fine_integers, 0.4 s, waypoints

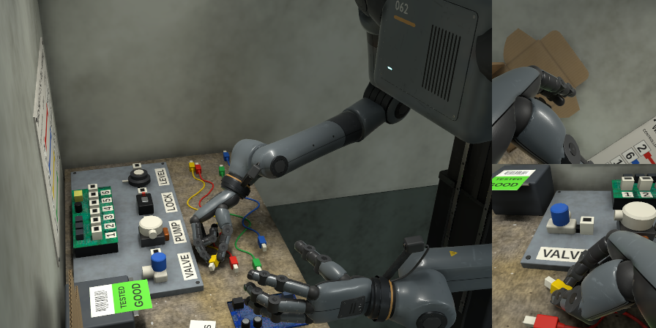R 435 -167 15, 11 60 -79, 95 -30 -10, 0, tips 30 35 123, 25 59 124, 6 44 67, -13 40 59. L 446 138 218, 47 -88 8, -88 -47 -4, 96, tips 17 13 122, 29 -106 123, 6 -107 125, -18 -107 121. Base. Camera 788 773 788, -36 -80 -49, -92 40 2
43509,-16665,1522,-21279,-15007,-6335,0,2996,3509,12328,2458,5892,12421,560,4369,6709,-1327,4026,5898,44587,13757,21824,14760,-9322,16372,9600,1684,1264,12195,2906,-10596,12350,560,-10688,12460,-1799,-10703,12099,0,0,0

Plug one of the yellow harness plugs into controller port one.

47222,-18463,9234,-22475,-18625,-1746,43,3107,6226,11064,2271,3231,11054,560,4369,6773,-1323,4028,5888,44582,13771,21825,14759,-9323,16374,9600,1684,1261,12197,2905,-10594,12350,560,-10686,12460,-1800,-10705,12098,-2,0,1
